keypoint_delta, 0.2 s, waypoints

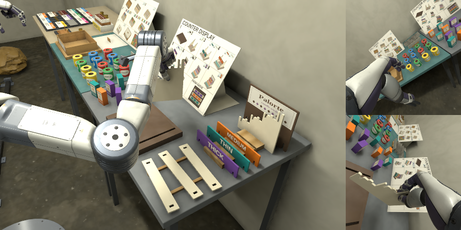R -22 457 857, 34 92 17, -17 -12 98, 0, tips 14 39 125, 24 54 126, 6 55 125, -10 43 56, -22 42 51. L -699 391 1188, 15 98 9, -84 18 -51, 76, tips 15 -1 125, 24 -92 125, 6 -92 125, -10 -40 66, -21 -39 59. Base. Camera 664, 0 59 81, 100 0 0

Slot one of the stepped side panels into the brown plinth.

R459516513490501517486502507t502515495i498492497m500494497r500499500l500500500 L500500500504499502497501498t500500499i500500500m500500500r500500500l500500500 B500500500
